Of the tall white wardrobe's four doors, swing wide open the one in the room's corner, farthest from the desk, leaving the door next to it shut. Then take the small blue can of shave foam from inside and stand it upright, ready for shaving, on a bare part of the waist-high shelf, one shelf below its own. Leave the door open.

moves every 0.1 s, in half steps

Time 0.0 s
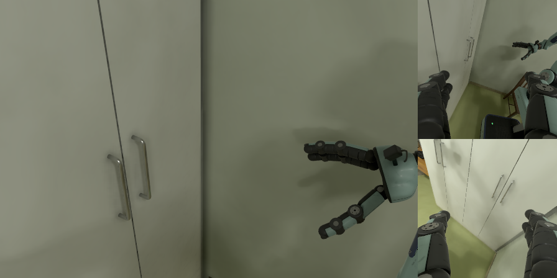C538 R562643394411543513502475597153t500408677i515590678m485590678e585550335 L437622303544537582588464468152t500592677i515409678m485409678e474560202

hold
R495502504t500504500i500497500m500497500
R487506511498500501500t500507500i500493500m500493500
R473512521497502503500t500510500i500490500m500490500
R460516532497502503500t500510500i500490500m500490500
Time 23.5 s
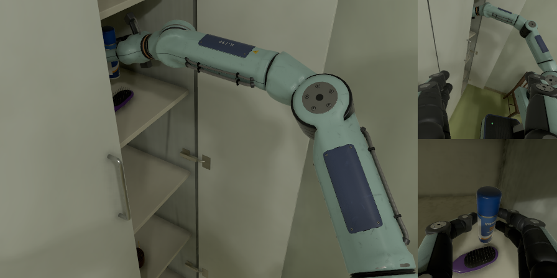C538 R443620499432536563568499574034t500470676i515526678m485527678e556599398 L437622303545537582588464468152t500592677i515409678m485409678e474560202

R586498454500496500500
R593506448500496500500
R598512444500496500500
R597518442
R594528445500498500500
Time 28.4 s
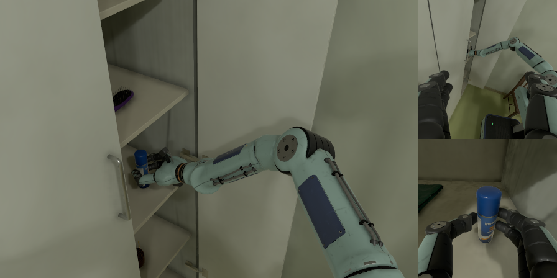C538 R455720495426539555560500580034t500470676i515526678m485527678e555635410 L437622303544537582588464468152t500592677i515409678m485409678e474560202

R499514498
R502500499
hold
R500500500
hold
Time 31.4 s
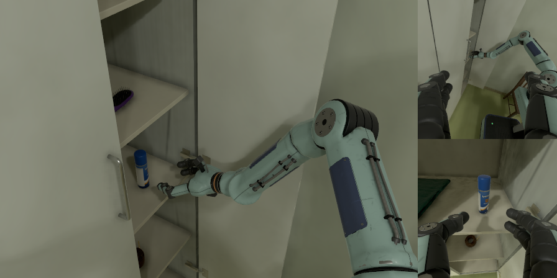C538 R482716479427541554560500580077t500450677i515549678m485549678e572617407 L437622303545537582588464468152t500592677i515409678m485409678e474560202

R549500474e534480494
R528500483e520490496
R512502492e510498499
hold
hold
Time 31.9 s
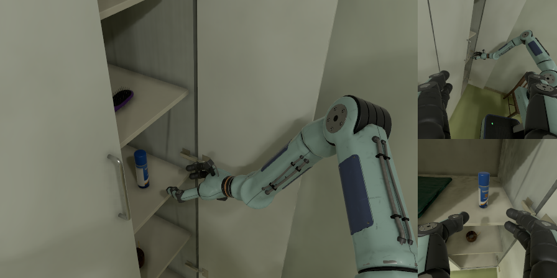C538 R488716475426541554559500581077t500450677i515549678m485549678e577614406 L437622303544537582588464468152t500592677i515409678m485409678e474560202

hold
hold
hold
hold
hold
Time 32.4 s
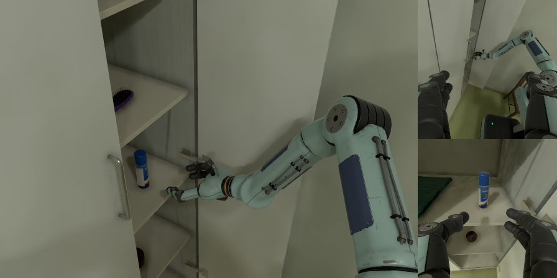C538 R488716475426541554559500581077t500450677i515549678m485549678e577614406 L437622303544537582588464468152t500592677i515409678m485409678e474560202

done
